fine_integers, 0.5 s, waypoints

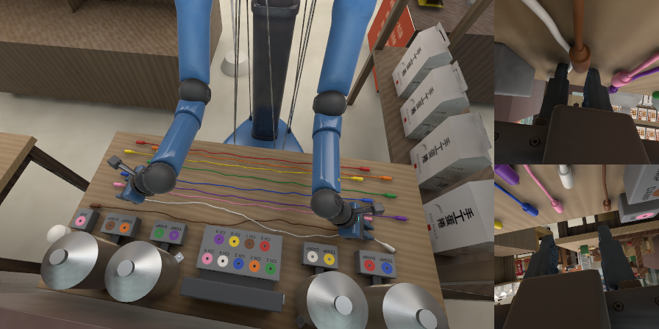R 601 -375 892, -6 -74 -67, 100 -8 0, 45. L 611 365 819, 8 74 -67, -99 10 0, 20. Base. Camera 817 39 1541, -47 -8 -88, -14 99 -2
60074,-37506,89154,18035,16633,-8034,4473,61136,36509,81900,-16252,17983,7221,1978,0,0,0

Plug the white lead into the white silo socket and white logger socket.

60058,-37498,89173,18033,16630,-8029,4473,63222,41584,86481,-14436,19159,6402,1976,-13,29,2
